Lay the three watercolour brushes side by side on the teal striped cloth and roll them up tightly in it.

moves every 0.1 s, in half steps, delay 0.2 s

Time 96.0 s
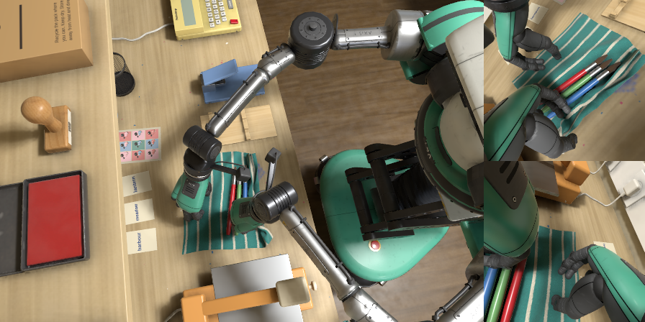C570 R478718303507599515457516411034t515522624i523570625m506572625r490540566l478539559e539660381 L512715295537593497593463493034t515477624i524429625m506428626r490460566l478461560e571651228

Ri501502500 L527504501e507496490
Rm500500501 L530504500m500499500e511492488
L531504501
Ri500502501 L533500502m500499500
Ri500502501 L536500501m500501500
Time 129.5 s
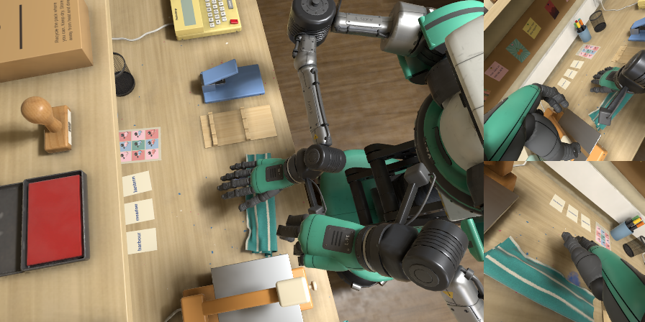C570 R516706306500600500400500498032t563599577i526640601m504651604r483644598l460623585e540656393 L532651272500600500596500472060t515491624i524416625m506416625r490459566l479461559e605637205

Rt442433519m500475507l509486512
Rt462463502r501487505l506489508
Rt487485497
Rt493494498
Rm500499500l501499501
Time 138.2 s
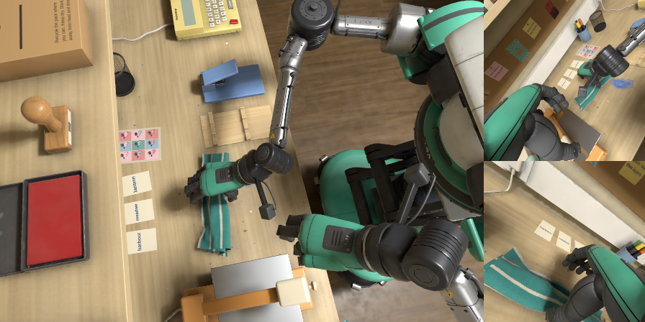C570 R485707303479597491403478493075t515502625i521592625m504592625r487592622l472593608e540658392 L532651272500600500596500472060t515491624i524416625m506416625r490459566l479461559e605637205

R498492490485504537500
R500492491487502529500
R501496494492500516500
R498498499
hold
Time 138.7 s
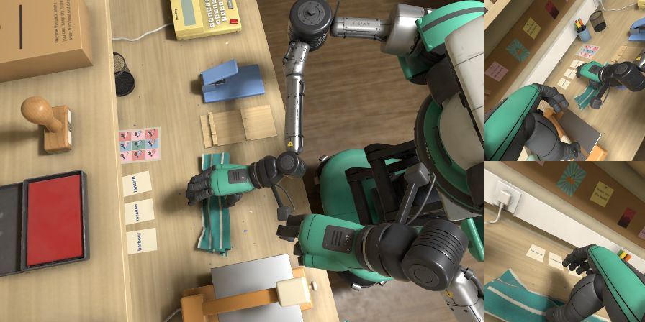C570 R484704300452585480413451500075t515502625i521592625m504592625r487592622l472593608e540662394 L532651272500600500596500472060t515491624i524416625m506416625r490459566l479461559e605637205

hold
hold
hold
R499500502
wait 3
Rt503502500i500503500
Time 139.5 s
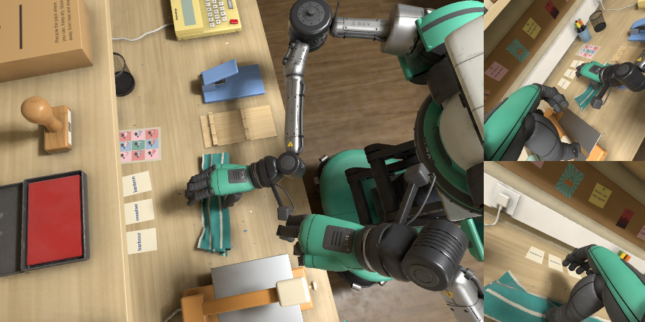C570 R483704300451585480413450500075t515502625i521592625m504592625r487592622l472593608e540662394 L532651272500600500596500472060t515491624i524416625m506416625r490459566l479461559e605637205

Rt529519500i501511498m500508501r500503500l500501500
Rt552544488i503534487m500525499r499515498l498506497
Rt553568469i505543477m500549486r497536489l494514492
Rt522578455i505537476m500545483r496542482l489526481
Rt492563459m500534480r497531483l490525480
Ri501507492m501514489l493517485
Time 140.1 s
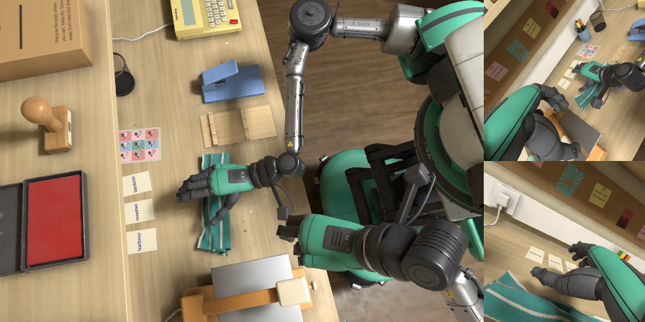C570 R483704300451585480413450500061t574553607i525630610m504629620r485618617l469600605e540662394 L532651272500600500596500472060t515491624i524416625m506416625r490459566l479461559e605637205

Rt489512492i500503496m501508492r499509491l497507493
Rt492505498l499501498
R500516500502502501500t495502500l500500499
R497550501502506501500l499502497e499520486
R497580501500508500500t498501500e500534478
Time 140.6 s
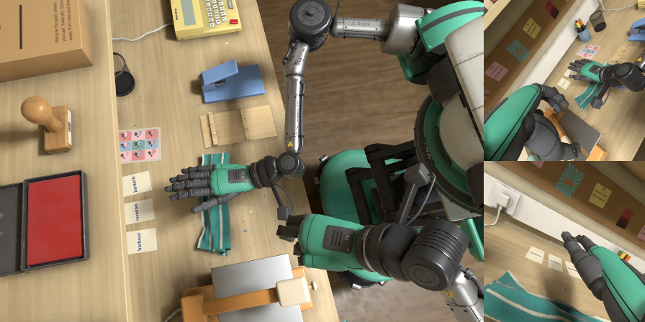C570 R483704300451585480413450500031t559603575i527643597m505653602r483644598l461620589e540662394 L532651272500600500596500472060t515491624i524416625m506416625r490459566l479461559e605637205

R496588500500508500500e501542476
R496586500500508500500l500501499e504544475
R496584503500508500500t501500500e505544473
R497570501499506502500e505536478
R500554500
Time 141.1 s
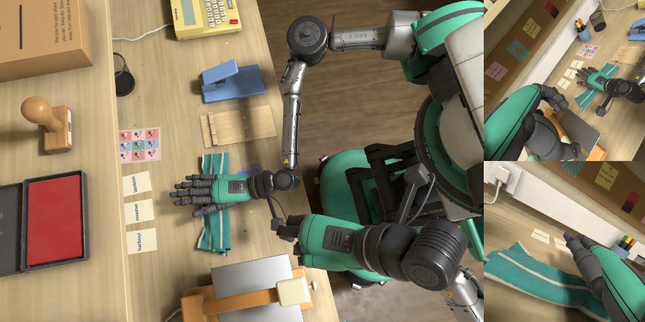C570 R482726300450585484413450507030t556604575i526643597m505654602r483645597l460623585e541672388 L532651272500600500596500472060t515491624i524416625m506416625r490459566l479461559e605637205

R500532500
R500514500t498501500
hold
hold
hold
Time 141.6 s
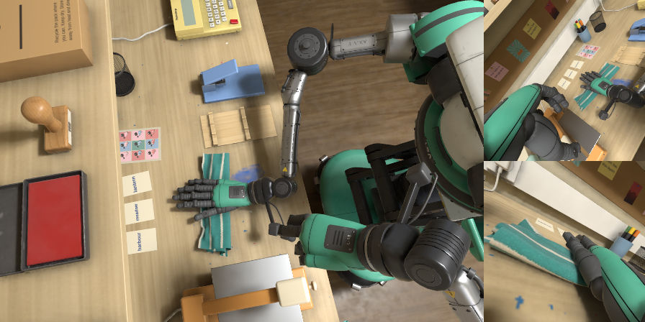C570 R482732300449585484414450508030t556604574i526643597m505654602r483645597l460623585e541676386 L532651272500600500596500472060t515491624i524416625m506416625r490459566l479461559e605637205

hold
hold
hold
R486510501t501499500
R472506501
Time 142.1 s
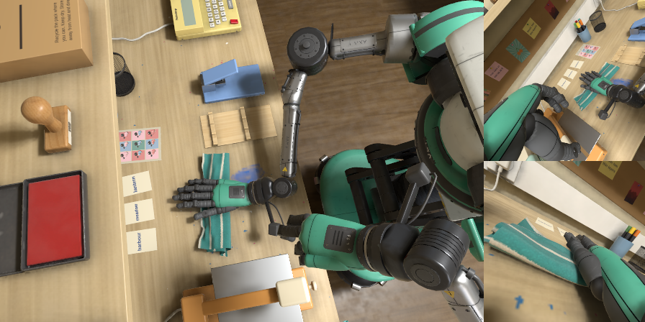C570 R482733300449585484414450508029t555604574i526643597m505654602r483645597l460623585e541676386 L532651272500600500596500472060t515491624i524416625m506416625r490459566l479461559e605637205

R457508500
R451508499
R448506500e500498479
R447504502t501500500e500496479
R444504502e500498479
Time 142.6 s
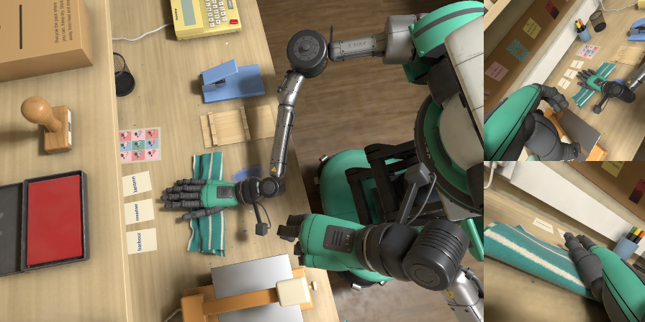C570 R473733300450585484413450508030t556604574i526643597m505654602r483645597l460623585e541676384 L532651272500600500596500472060t515491624i524416625m506416625r490459566l479461559e605637205

R446504503e500502479
R465504502
Rt499501500
hold
hold
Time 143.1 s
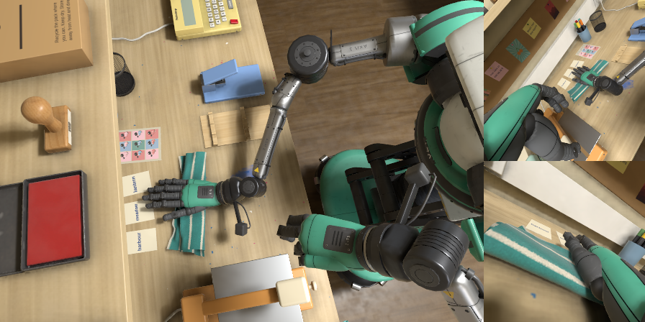C570 R463733300450585484414450508030t557604574i526643597m505654602r483645597l460623585e541675380 L532651272500600500596500472060t515491624i524416625m506416625r490459566l479461559e605637205

Rt498501500
Rt496501500
Rt495501500
Rt499500500
Rt502499500
Rt503499500
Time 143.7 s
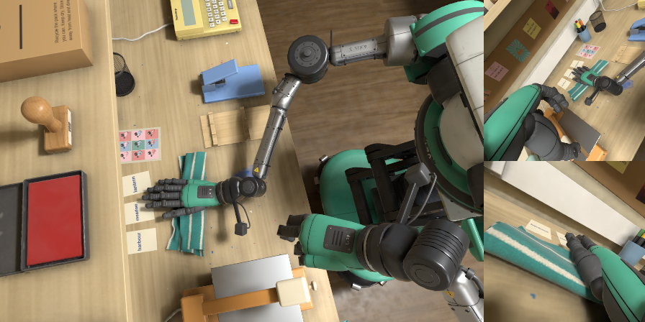C570 R463733300450585484414450508029t552605574i526643597m505654602r483645597l460623585e541675380 L532651272500600500596500472060t515491624i524416625m506416625r490459566l479461559e605637205

R497504501t503499500
R493504501
R488504501
R484504501
R484504501
R484504501
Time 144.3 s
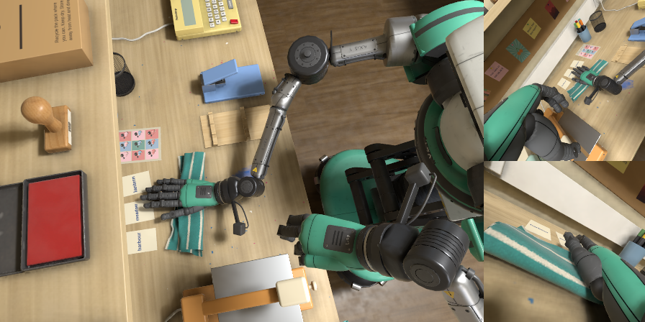C570 R461733300450585484414450508030t556604574i526643597m505654602r483645597l460623585e541675379 L532651272500600500596500472060t515491624i524416625m506416625r490459566l479461559e605637205

R484504501t500500501
R481504501
R484504501
R490504502
hold
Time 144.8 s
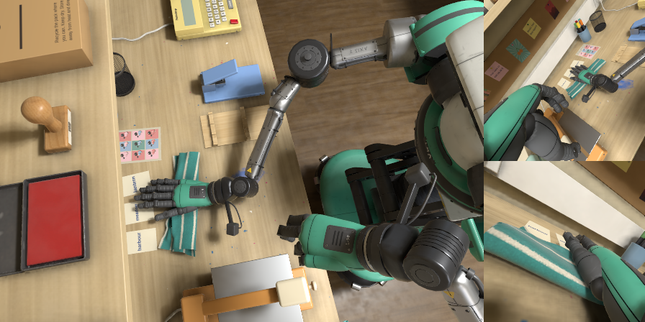C570 R457733300450585484414450508030t557603575i526643597m505654602r483645597l460623585e541676377 L532651272500600500596500472060t515491624i524416625m506416625r490459566l479461559e605637205

hold
R497488501
R495476502
R479472500t500500499
R466480500
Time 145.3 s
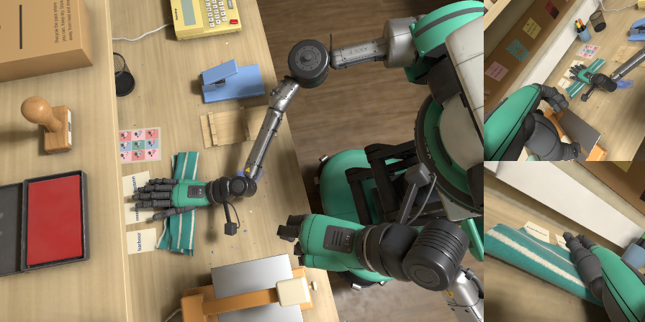C570 R456731300450585484414450508030t556603575i526643597m505654602r483645597l460623585e541675377 L532651272500600500596500472060t515491624i524416625m506416625r490459566l479461559e605637205

R451490499t499500500e502494467
R448496500
R464498499
R488498501
hold
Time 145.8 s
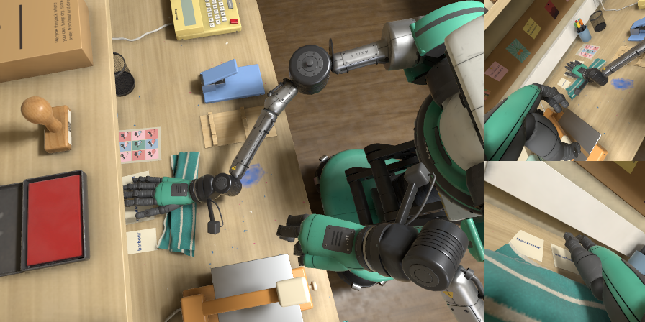C570 R446728300450585484414450508030t555604575i526643597m505654602r483645597l460623585e541674372 L532651272500600500596500472060t515491624i524416625m506416625r490459566l479461559e605637205

hold
hold
hold
R500512500
R500522500
R502524501
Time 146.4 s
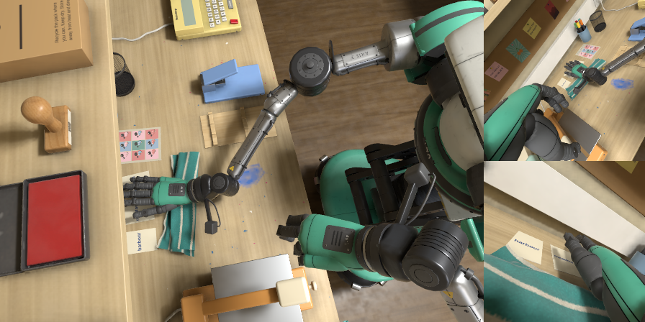C570 R446728300449585484414450508030t555604575i526643597m505654602r483645597l460623585e542674371 L532651272500600500596500472060t515491624i524416625m506416625r490459566l479461559e605637205

R503516499
R507510499
R512504499
R516502499
R520502501
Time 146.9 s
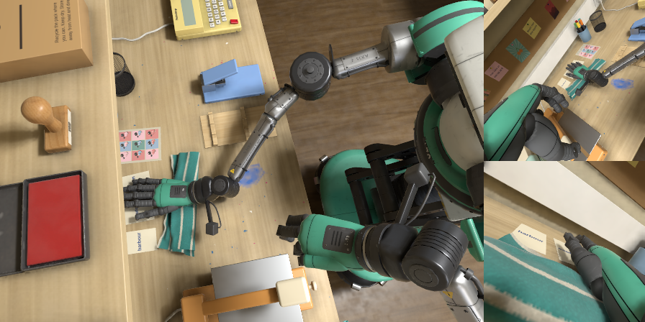C570 R446732300449585484414450508030t555604575i526643597m505654602r483645597l460623585e542677369 L532651272500600500596500472060t515491624i524416625m506416625r490459566l479461559e605637205

R520502501t501501499
R518502500
R512502499
hold
R502502501
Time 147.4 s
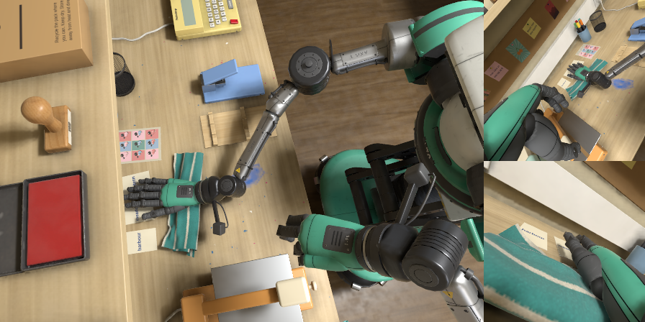C570 R451732300450585484414450507029t556604574i526643597m505654602r483645597l460623585e542677373 L532651272500600500596500472060t515491624i524416625m506416625r490459566l479461559e605637205

Rt499500501
hold
hold
R504502500t501499500
R511500501
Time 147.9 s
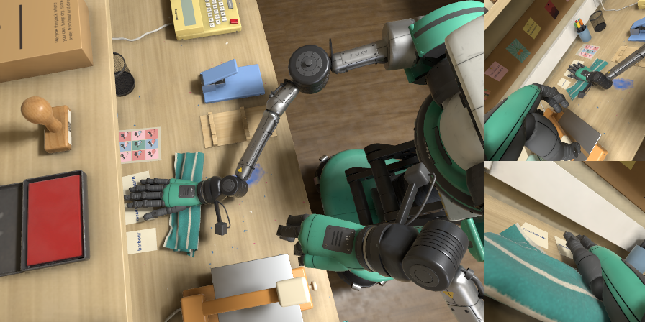C570 R451732300450585484414450507029t556604574i526643597m505654602r483645597l460623585e542677374 L532651272500600500596500472060t515491624i524416625m506416625r490459566l479461559e605637205

R513500500t501500500e498494508
R513500500
R509500500t499501500
hold
hold
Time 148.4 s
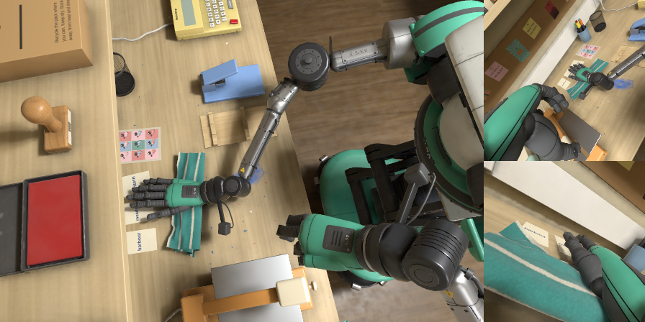C570 R453732300450585484414450507030t557603574i526643597m505654602r483645597l460623585e541676375 L532651272500600500596500472060t515491624i524416625m506416625r490459566l479461559e605637205

hold
Rt501499500
hold
R504502500t500500501
R510502498
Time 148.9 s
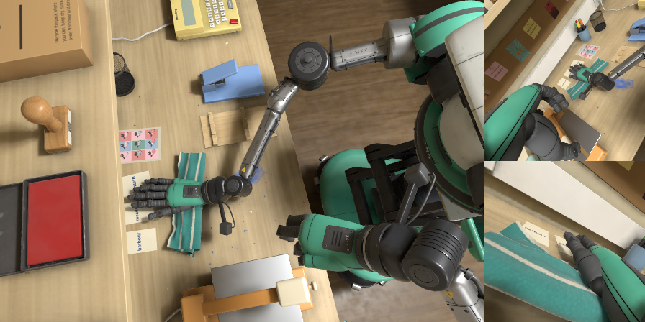C570 R454732300450585484413450507030t556604574i526643597m505654602r483645597l460623585e541676375 L532651272500600500596500472060t515491624i524416625m506416625r490459566l479461559e605637205

R513502500
R513502500
R509504500t499501500
R504504500
hold
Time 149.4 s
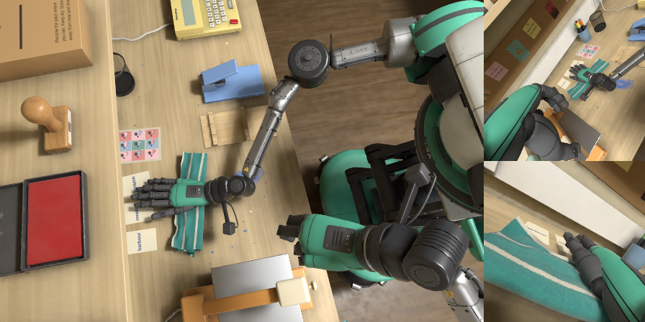C570 R456732300450585484413451507030t556604575i526643597m505654602r483645597l460623585e541676377 L532651272500600500596500472060t515491624i524416625m506416625r490459566l479461559e605637205

Rt501500500
Rt500500499
hold
R504504500t499500500
R510502498t498501500
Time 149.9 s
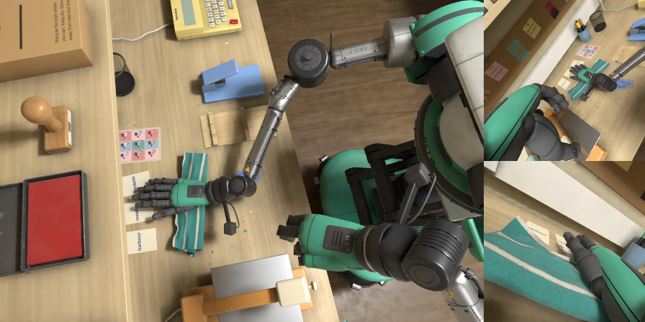C570 R457732300450585484413451508030t556604574i526643597m505654602r483645597l460623585e541675377 L532651272500600500596500472060t515491624i524416625m506416625r490459566l479461559e605637205

R513504500t499500500
R515504501t499500500
hold
Rt501500500
hold
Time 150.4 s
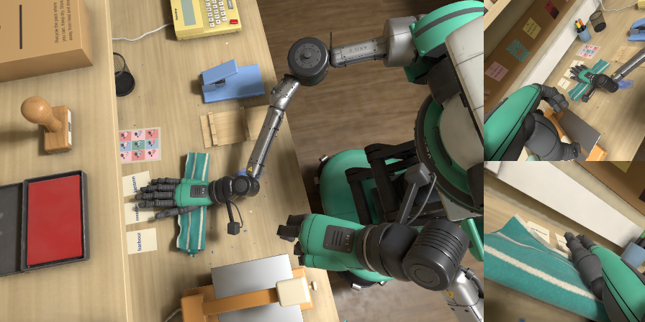C570 R459732300450585484413451507029t555604574i526643597m505654602r483645597l460623585e541676378 L532651272500600500596500472060t515491624i524416625m506416625r490459566l479461559e605637205

hold
hold
R507504499
R513502500
R518502500
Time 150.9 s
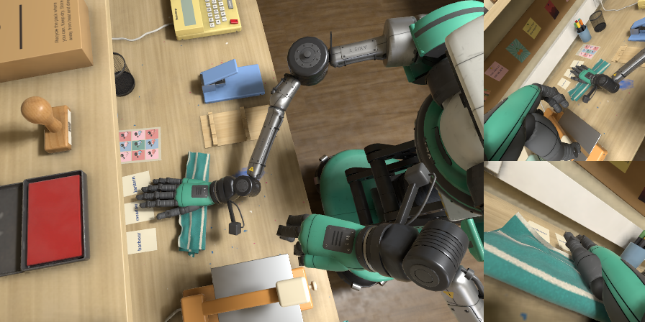C570 R459732300450585484413451507029t556604574i526643597m505654602r483645597l460623585e541676379 L532651272500600500596500472060t515491624i524416625m506416625r490459566l479461559e605637205

R519504499
R521504500e500498504
R520502501e498496504
R513502500t500500501
hold
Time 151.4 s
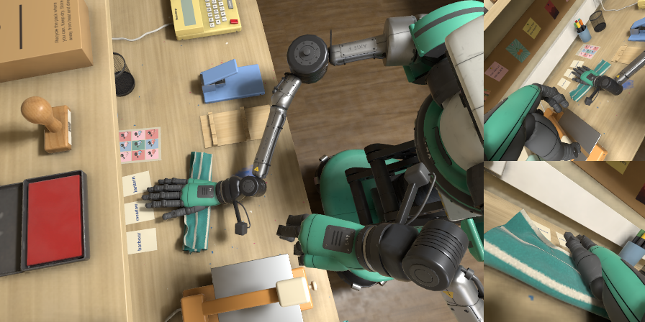C570 R463732300450585484413450508029t555604574i526643597m505654602r483645597l460623585e541675380 L532651272500600500596500472060t515491624i524416625m506416625r490459566l479461559e605637205

hold
Rt501500500
Rt500501500
Rt499501500
Rt501500500
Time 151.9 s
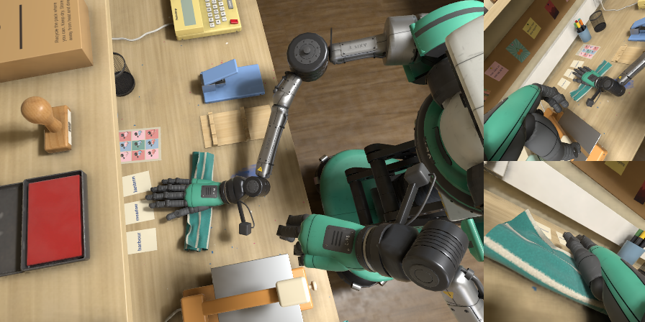C570 R465732300450585484414450507030t556604575i526643597m505654602r483645597l460623585e541675381 L532651272500600500596500472060t515491624i524416625m506416625r490459566l479461559e605637205

Rt499500500
Rt501499500
Rt499500500
Rt498501500
Rt497501500
Rt497501500
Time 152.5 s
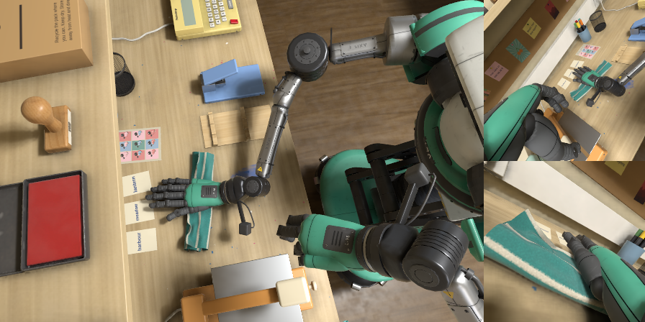C570 R465732300450585484414450507030t557603574i526643597m505654602r483645597l460623585e541675381 L532651272500600500596500472060t515491624i524416625m506416625r490459566l479461559e605637205

Rt499500500
hold
Rt501499500
R507502499t502499500
R513502500
R518502500t501500500
R521502500
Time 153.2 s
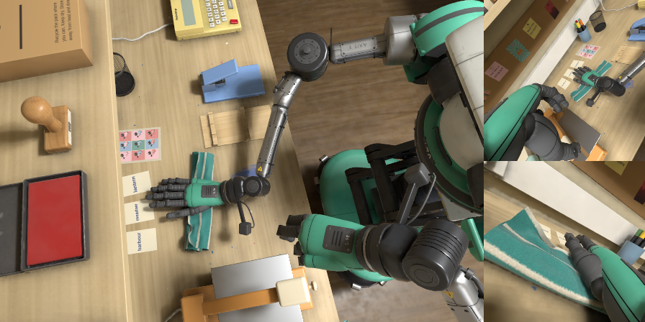C570 R465732300450585484414450507030t554604574i526643597m505654602r483645597l460623585e541675381 L532651272500600500596500472060t515491624i524416625m506416625r490459566l479461559e605637205

R521504500t501500500
R518502500
hold
Rt500501500
hold
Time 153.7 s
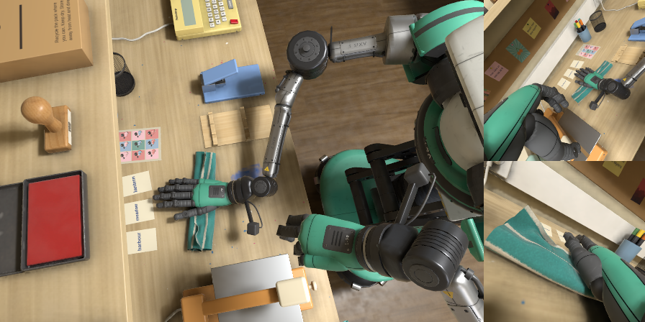C570 R470732300450585484414450507030t556603574i526643597m505654602r483645597l460623585e541675383 L532651272500600500596500472060t515491624i524416625m506416625r490459566l479461559e605637205

hold
hold
Rt499501500
Rt498501500
Rt501500500
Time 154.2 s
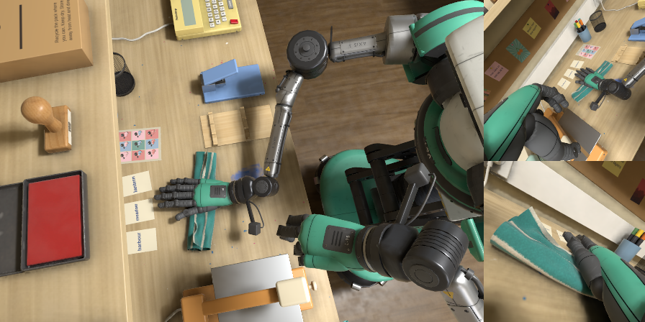C570 R470732300450585484414450508030t557604574i526643597m505654602r483645597l460623585e541675383 L532651272500600500596500472060t515491624i524416625m506416625r490459566l479461559e605637205

Rt499500500
Rt500499500
Rt498501500
R507502499t499500500
R512502499
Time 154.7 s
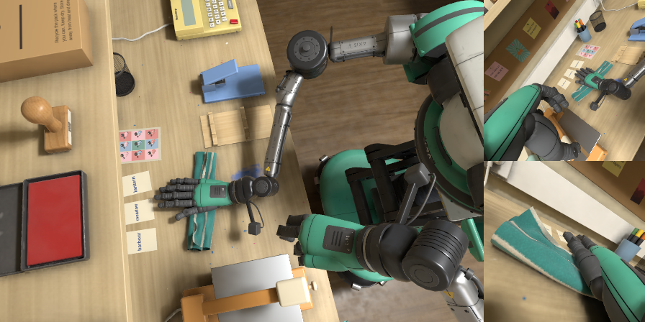C570 R470732300450585484414450508030t557603574i526643597m505654602r483645597l460623585e541675383 L532651272500600500596500472060t515491624i524416625m506416625r490459566l479461559e605637205

R516502499
R519502499t500499500
R521502500
R521502500t499500501e499496502
Rt498501501e497496501
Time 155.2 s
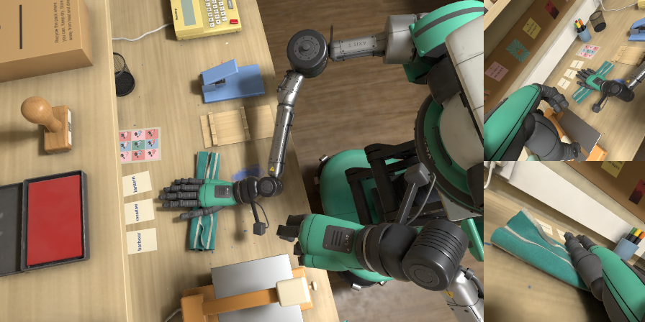C570 R474732300449585484414450508030t555604574i526643597m505654602r483645597l460623585e541676384 L532651272500600500596500472060t515491624i524416625m506416625r490459566l479461559e605637205

R506500501
Rt500501500
Rt501500500
Rt502500500
hold
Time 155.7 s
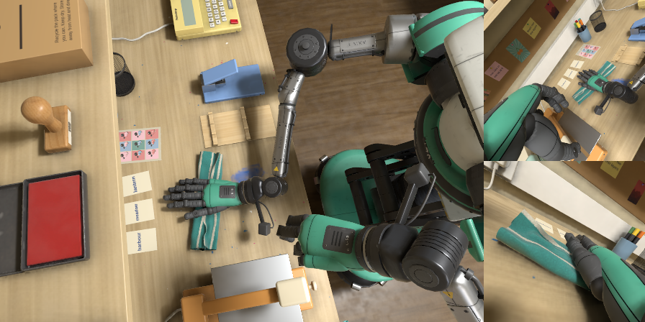C570 R476733300450585484414450507029t554604575i526643597m505654602r483645597l460623585e541675385 L532651272500600500596500472060t515491624i524416625m506416625r490459566l479461559e605637205

Rt501499500
hold
R500490500t500500501l500499501
R498472499
R489462499500502500500t500501500
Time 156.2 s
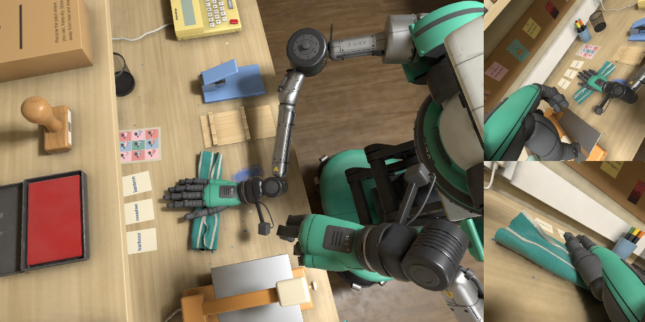C570 R476732300450585484414450507030t556604574i526643597m505654602r483645597l460623585e541675385 L532651272500600500596500472060t515491624i524416625m506416625r490459566l479461559e605637205

R475466500
R459480501500502500500l500501499
R442492503e499492481
R433500503500502500500e499496472
R428500503499504502500e500500466
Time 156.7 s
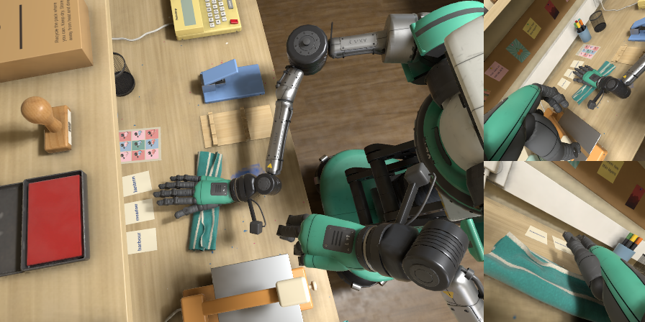C570 R468726300450585485414450509030t556604574i526643597m505654602r483645597l460623585e540673383 L532651272500600500596500472060t515491624i524416625m506416625r490459566l479461559e605637205

R448502500
R475500500
hold
hold
hold
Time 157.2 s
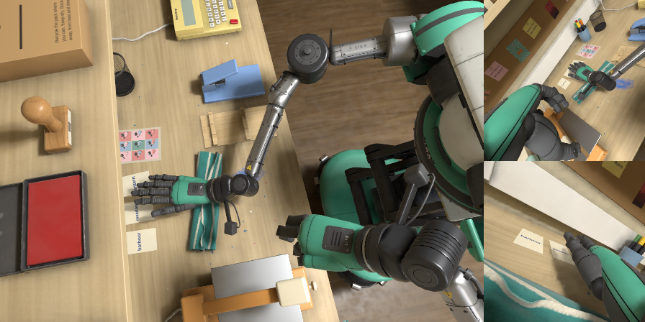C570 R457726301449585486414450510030t556604574i526643597m505654602r483645597l460623585e540673378 L532651272500600500596500472060t515491624i524416625m506416625r490459566l479461559e605637205

hold
R500514500
R500528500
R502532501
R502524501
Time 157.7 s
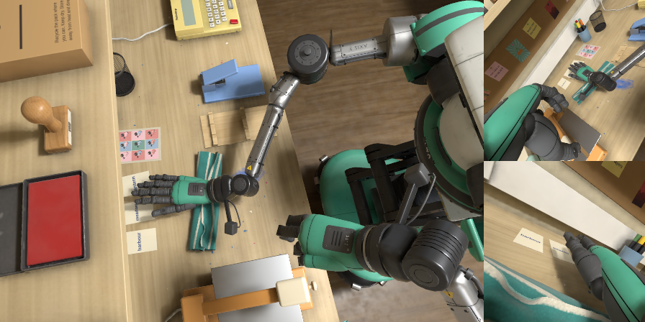C570 R457729300449585486414450510030t556604574i526643597m505654602r483645597l460623585e541674378 L532651272500600500596500472060t515491624i524416625m506416625r490459566l479461559e605637205

R503514499
R504508500
R509508500
R513506500
R519504499
